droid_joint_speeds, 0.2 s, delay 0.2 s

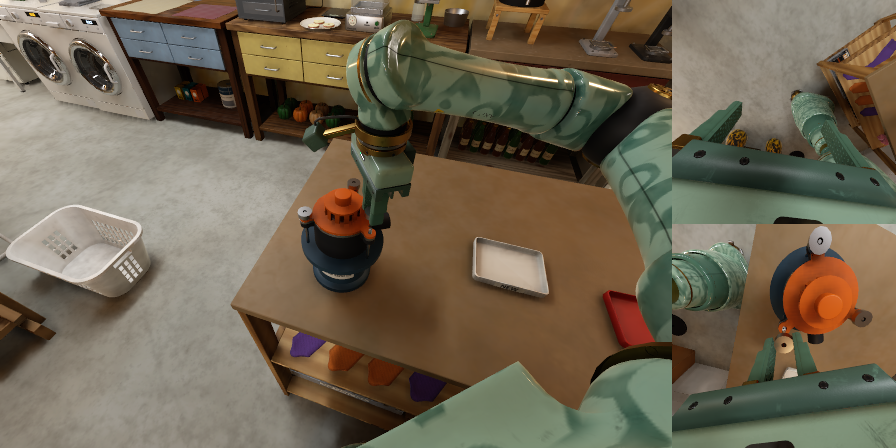R joints 87 50 -74 120 136 -127 -148, 399 -212 242, -1 0 -100, 99 -15 -1, 25. L joints 131 71 -106 104 154 -132 82, 404 402 358, 0 0 -100, 0 -100 0, 110. Torso joints 388. Base. Head -23 48. Camera 122 -30 573, 61 -26 -74, -39 -92 0

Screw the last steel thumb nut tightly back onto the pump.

[-0.22, -0.01, 0.04, 0.00, -0.23, 0.06, -0.18, 1.00, 0.00, 0.00, 0.00, 0.00, 0.00, 0.00, 0.00, 0.00, 0.000, 0.000, 0.000, 0.00, 0.00, 0.00]
